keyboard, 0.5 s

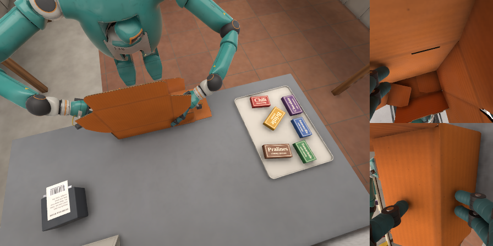R -327 658 340, 77 61 20, -59 79 -16, 62, tips 0 -40 145, 12 40 147, -12 39 147. L -72 707 356, -80 46 -38, 25 -32 -91, 112, tips 0 65 145, 12 -64 147, -12 -64 147. Base. Camera 753, -1 92 40, 100 1 0

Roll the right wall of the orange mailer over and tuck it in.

R> d11 f10 w2 k5 j18 x24 thumb 0 9 -1 index 0 -5 -1 middle 0 -5 -1 L> x1
